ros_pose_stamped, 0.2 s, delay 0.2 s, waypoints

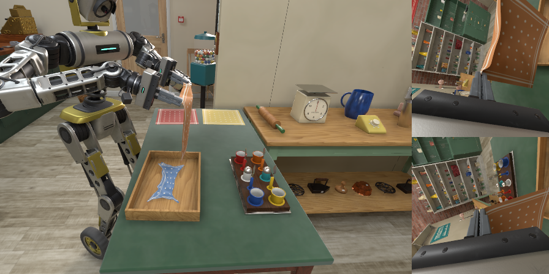R 535 -128 314, 84 41 -35, -31 -15 -94, 1. L 427 85 313, 95 5 -32, -31 -15 -94, 2. Base. Camera 911 -690 543, -39 80 -46, 89 46 4
right_pose: {position: {x: 0.5345, y: -0.1283, z: 0.3142}, orientation: {x: -0.695, y: 0.436, z: -0.302, w: 0.486}}
right_gripper: {position: 0.0014}
left_pose: {position: {x: 0.4270, y: 0.0847, z: 0.3133}, orientation: {x: -0.624, y: 0.521, z: -0.429, w: 0.395}}
left_gripper: {position: 0.0015}
base: {forward: 0.0000, left: 0.0000, turn_left: 0.000}

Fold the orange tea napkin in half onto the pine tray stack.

right_pose: {position: {x: 0.5329, y: -0.1374, z: 0.3137}, orientation: {x: -0.697, y: 0.435, z: -0.297, w: 0.486}}
right_gripper: {position: 0.0027}
left_pose: {position: {x: 0.4254, y: 0.0756, z: 0.3128}, orientation: {x: -0.627, y: 0.520, z: -0.424, w: 0.396}}
left_gripper: {position: 0.0004}
base: {forward: 0.0002, left: 0.0000, turn_left: 0.000}
